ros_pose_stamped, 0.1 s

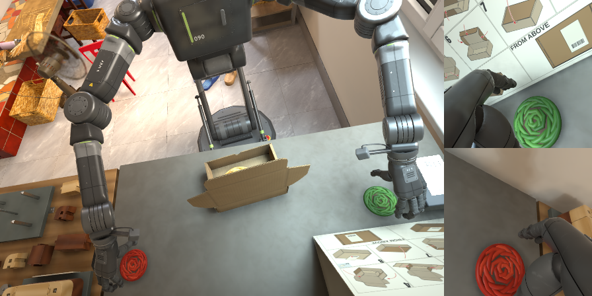R 685 -447 54, 0 0 -100, 90 -44 0, 96, tips 15 -16 120, 21 105 124, 4 113 122, -13 112 119, -28 108 100. L 680 364 63, 0 0 -100, -100 -6 0, 96, tips 15 20 119, 21 -109 123, 4 -114 121, -13 -114 117, -29 -112 97. Base. Camera 798 -28 802, -49 -5 -87, 21 96 -17
right_pose: {position: {x: 0.6847, y: -0.4474, z: 0.0535}, orientation: {x: 0.848, y: 0.530, z: -0.003, w: 0.000}}
right_gripper: {position: 0.0960}
right_thumb: {thumb_x: 0.0153, thumb_y: -0.0158, thumb_z: 0.1203}
right_index: {index_x: 0.0206, index_y: 0.1047, index_z: 0.1245}
right_middle: {middle_x: 0.0036, middle_y: 0.1126, middle_z: 0.1216}
right_ring: {ring_x: -0.0128, ring_y: 0.1117, ring_z: 0.1191}
right_little: {little_x: -0.0277, little_y: 0.1076, little_z: 0.1000}
left_pose: {position: {x: 0.6796, y: 0.3641, z: 0.0635}, orientation: {x: -0.727, y: 0.686, z: 0.000, w: 0.001}}
left_gripper: {position: 0.0960}
left_thumb: {thumb_x: 0.0151, thumb_y: 0.0196, thumb_z: 0.1188}
left_index: {index_x: 0.0208, index_y: -0.1094, index_z: 0.1227}
left_middle: {middle_x: 0.0036, middle_y: -0.1142, middle_z: 0.1206}
left_ring: {ring_x: -0.0128, ring_y: -0.1142, ring_z: 0.1173}
left_little: {little_x: -0.0286, little_y: -0.1119, little_z: 0.0970}
base: {forward: 0.0000, left: 0.0000, turn_left: 0.000}

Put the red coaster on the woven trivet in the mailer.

right_pose: {position: {x: 0.6839, y: -0.4485, z: 0.0290}, orientation: {x: 0.848, y: 0.530, z: -0.003, w: 0.001}}
right_thumb: {thumb_x: 0.0153, thumb_y: -0.0158, thumb_z: 0.1213}
right_index: {index_x: 0.0216, index_y: 0.1107, index_z: 0.1225}
right_middle: {middle_x: 0.0036, middle_y: 0.1096, middle_z: 0.1236}
right_ring: {ring_x: -0.0128, ring_y: 0.1105, ring_z: 0.1198}
right_little: {little_x: -0.0287, little_y: 0.1096, little_z: 0.0990}
left_pose: {position: {x: 0.6797, y: 0.3641, z: 0.0633}, orientation: {x: -0.727, y: 0.686, z: 0.000, w: 0.000}}
left_thumb: {thumb_x: 0.0150, thumb_y: 0.0198, thumb_z: 0.1183}
left_index: {index_x: 0.0210, index_y: -0.1132, index_z: 0.1196}
left_middle: {middle_x: 0.0037, middle_y: -0.1143, middle_z: 0.1206}
left_ring: {ring_x: -0.0127, ring_y: -0.1140, ring_z: 0.1172}
left_little: {little_x: -0.0286, little_y: -0.1120, little_z: 0.0970}
base: {forward: 0.0001, left: 0.0002, turn_left: 0.000}
